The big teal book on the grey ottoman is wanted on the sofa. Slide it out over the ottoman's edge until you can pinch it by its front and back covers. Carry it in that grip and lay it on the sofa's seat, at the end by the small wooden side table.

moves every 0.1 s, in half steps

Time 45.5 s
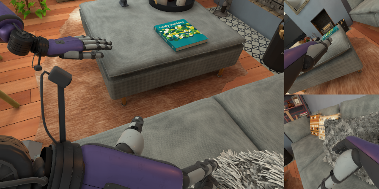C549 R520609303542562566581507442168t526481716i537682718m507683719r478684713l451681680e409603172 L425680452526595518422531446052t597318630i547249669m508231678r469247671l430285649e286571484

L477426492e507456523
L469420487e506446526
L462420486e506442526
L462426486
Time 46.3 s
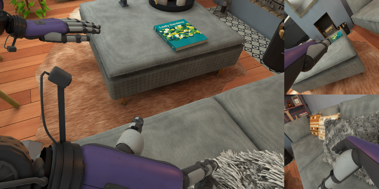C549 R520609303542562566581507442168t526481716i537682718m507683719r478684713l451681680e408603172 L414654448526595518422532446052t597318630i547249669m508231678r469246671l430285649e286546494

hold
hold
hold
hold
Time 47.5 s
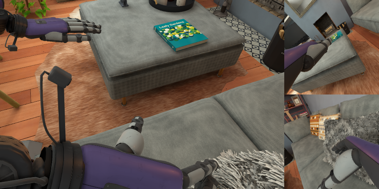C549 R520609303542562566581507442168t526481716i537682718m507683719r478684713l451681680e409603172 L416654449525595518422531446052t597318630i547249669m508231678r469246671l430285649e286546494

L543506519
L563508528
L581508534e527566480
L591508538e536570477
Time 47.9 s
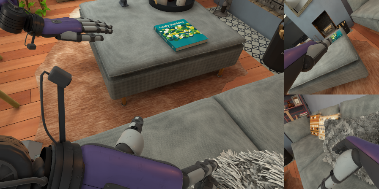C549 R520609303542562566581507442168t526481716i537682718m507683719r478684713l451681680e409603172 L431657455523596518421529446052t597318630i547249669m508231678r469246671l430285649e290554492

L597508540e541574472
L599510539e546574470
L599510539501500491500e548572469
L599510539e551570466
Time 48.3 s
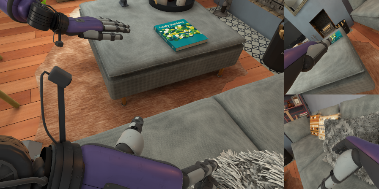C549 R520609303542562566581507442168t526481716i537682718m507683719r478684713l451681680e408603172 L452660464522596517421528446052t597318630i547249669m508231678r469246671l430285649e300566487

L597510540e555566464
L597508540e560564462
L597510540e566560460
L599510541e569556458
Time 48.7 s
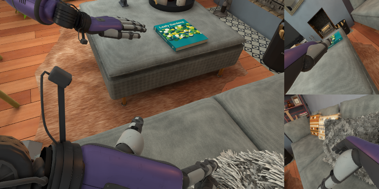C549 R520609303542562566581507442168t526481716i537682718m507683719r478684713l451681680e408603172 L474664472521596517421527446052t597318630i547249669m508231678r469246671l430285649e313576482

L599508541e573552457
L597510540504498490500e577548455
L597510540e580542452
L597508540e583538450
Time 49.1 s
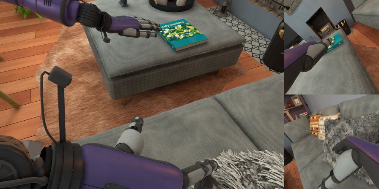C549 R520609303542562566581507442168t526481716i537682718m507683719r478684713l451681680e408603172 L496667481522596517421527446052t597318630i547249669m508231678r469246671l430285649e330582475

L597508540e586534447
L597510540e591528443
L597510540e593524438
L592510540505498487500e596518434
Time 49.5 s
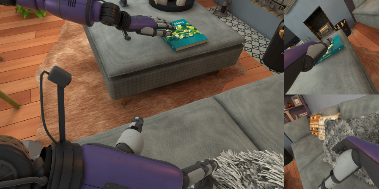C549 R520609303542562566581507442168t526481716i537682718m507683719r478684713l451681680e409603172 L518671490522596516420527446052t597318630i547249669m508231678r469246670l430285649e349584466

L582520535
L567528531
L543538521
L522546512
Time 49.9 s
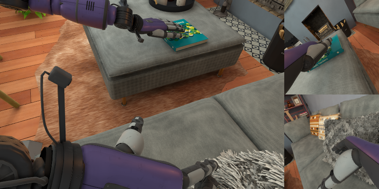C549 R520609303542562566581507442168t526481716i537682718m507683719r478684713l451681680e408603172 L531679495523596516421528446052t597318630i547249669m508231678r469246671l430285649e366583456

L507546506
L500540504
L496534502
L496532502
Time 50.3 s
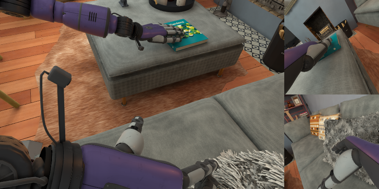C549 R520609303542562566581507442168t526481716i537682718m507683719r478684713l451681680e408603172 L533686496527594519422533446053t597318630i547248669m508229676r469246670l430285649e369588449

L494534500m499502502
L493534499
L493528499m499504504r500502502
Lr500503503
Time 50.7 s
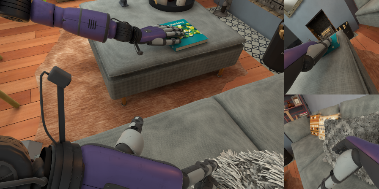C549 R520609303542562566581507442168t526481716i537682718m507683719r478684713l451681680e408603172 L533688497531593521424538447055t597318630i547246667m508228674r469244668l430285649e369591446

L490520498i500503503m499506506r500503504
Lm499506507r500504505
Li500504504
L488520496490500513500i500505505m499506507
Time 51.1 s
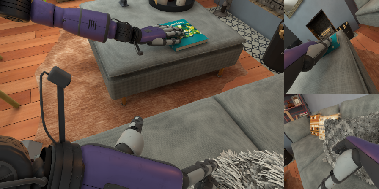C549 R520609303542562566581507442168t526481716i537682718m507683719r478684713l451681680e408603172 L533688497531593522424538447054t597318630i547247667m508229674r469245668l430285649e369591446

L487524495487500516500i500505505m499508509r500505505
L484530494483498522500i500505506r500505506
L479536491482498529500m499509510
L473544498485502532500m500509511r501508510
